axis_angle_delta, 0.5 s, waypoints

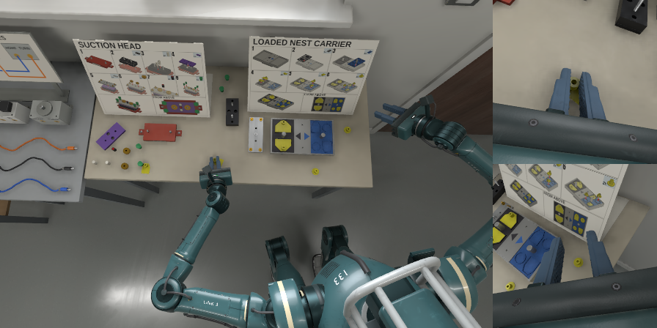R 566 -231 215, 69 40 -61, 51 -86 0, 30. L 558 341 22, 82 -4 -57, -5 -100 -1, 12. Base. Camera 291 276 1095, 21 -4 -98, -20 -98 0

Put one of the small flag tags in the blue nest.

right position: 0.0 0.0 0.0
left position: 1.1 -6.8 4.8; rotation: 0.00 0.00 -1.00 12.1; gripper: 0.0
base: 0.0 0.0 0.0
